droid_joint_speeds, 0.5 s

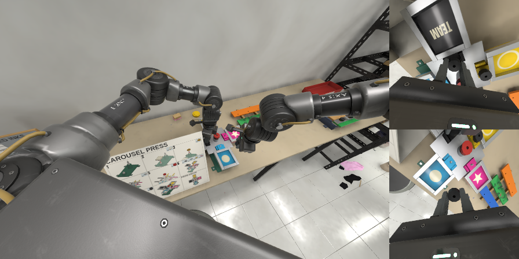R joints 103 10 -120 113 -54 -18 -93, 504 -58 204, 31 14 -94, 92 19 33, 27. L joints 82 11 -106 79 -72 -4 71, 543 103 106, 0 0 -100, 100 4 0, 27. Torso joints 889. Base. Head 20 52. Camera 121 26 729, 58 21 -78, 34 -94 0

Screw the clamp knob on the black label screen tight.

[-0.01, 0.00, 0.00, -0.01, 0.00, -0.01, -0.01, 1.00, 0.16, -0.06, -0.34, 0.05, 0.28, 0.19, -1.70, 1.00, 0.004, 0.000, 0.000, 0.000, 0.00, 0.00]
